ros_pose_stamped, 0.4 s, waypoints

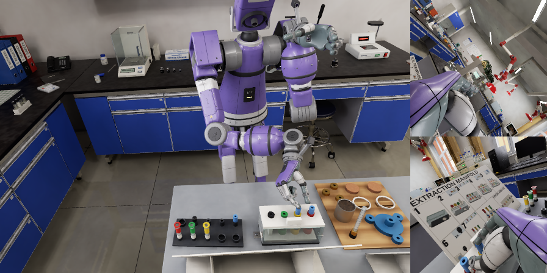R 575 -9 992, 80 22 -56, 27 -96 1, 12, tips 15 27 124, 18 66 126, 6 44 74, -10 40 66. L 455 4 1467, 68 -73 7, -73 -68 -4, 96, tips 15 12 123, 21 -106 124, 4 -106 125, -13 -107 122. Base. Camera 1079 -380 1670, -81 13 -58, 20 98 -7
right_pose: {position: {x: 0.5755, y: -0.0093, z: 0.9924}, orientation: {x: -0.874, y: -0.121, z: -0.466, w: 0.060}}
right_gripper: {position: 0.0124}
right_thumb: {thumb_x: 0.0150, thumb_y: 0.0273, thumb_z: 0.1245}
right_index: {index_x: 0.0176, index_y: 0.0656, index_z: 0.1257}
right_middle: {middle_x: 0.0062, middle_y: 0.0436, middle_z: 0.0738}
right_ring: {ring_x: -0.0098, ring_y: 0.0404, ring_z: 0.0658}
left_pose: {position: {x: 0.4551, y: 0.0036, z: 1.4672}, orientation: {x: 0.618, y: -0.285, z: 0.676, w: 0.282}}
left_gripper: {position: 0.0960}
left_thumb: {thumb_x: 0.0151, thumb_y: 0.0120, thumb_z: 0.1231}
left_index: {index_x: 0.0211, index_y: -0.1057, index_z: 0.1242}
left_middle: {middle_x: 0.0040, middle_y: -0.1062, middle_z: 0.1253}
left_ring: {ring_x: -0.0125, ring_y: -0.1069, ring_z: 0.1215}
base: {forward: 0.0000, left: 0.0000, turn_left: 0.000}

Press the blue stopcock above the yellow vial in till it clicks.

right_pose: {position: {x: 0.5722, y: -0.0104, z: 0.9785}, orientation: {x: -0.880, y: -0.118, z: -0.456, w: 0.063}}
right_gripper: {position: 0.0127}
right_thumb: {thumb_x: 0.0151, thumb_y: 0.0270, thumb_z: 0.1245}
right_index: {index_x: 0.0138, index_y: 0.0667, index_z: 0.1247}
right_middle: {middle_x: 0.0062, middle_y: 0.0438, middle_z: 0.0739}
right_ring: {ring_x: -0.0099, ring_y: 0.0406, ring_z: 0.0653}
left_pose: {position: {x: 0.4557, y: 0.0036, z: 1.4677}, orientation: {x: 0.618, y: -0.285, z: 0.676, w: 0.282}}
base: {forward: -0.0002, left: -0.0002, turn_left: 0.000}
